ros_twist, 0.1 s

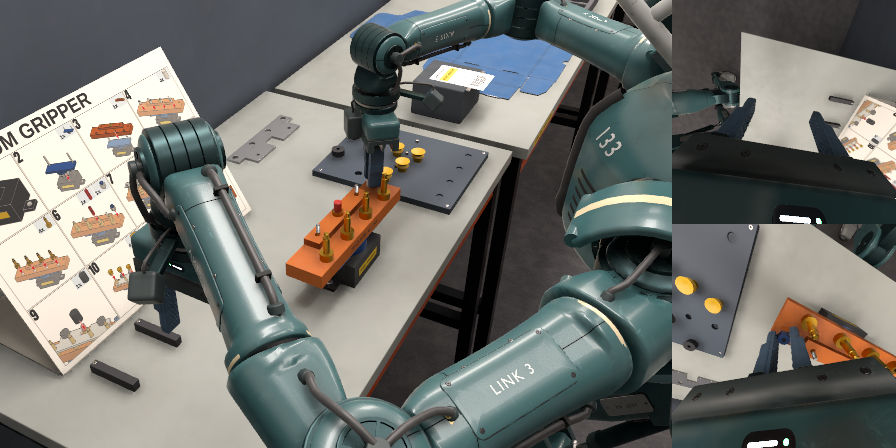R 461 -107 88, 0 0 -100, -62 78 0, 17. L 435 362 171, 1 1 -100, 100 -2 1, 76. Base. Camera 75 758 699, 37 -71 -60, -89 -46 0

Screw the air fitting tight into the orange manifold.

right_twist: {linear: {x: 0.000, y: 0.000, z: 0.000}, angular: {x: 0.00, y: 0.00, z: -0.79}}
right_gripper: {position: 0.011}
left_twist: {linear: {x: 0.000, y: 0.000, z: 0.000}, angular: {x: 0.00, y: 0.00, z: 0.00}}
left_gripper: {position: 0.076}
cmd_vel: {linear: {x: 0.000, y: 0.000}, angular: {z: 0.00}}
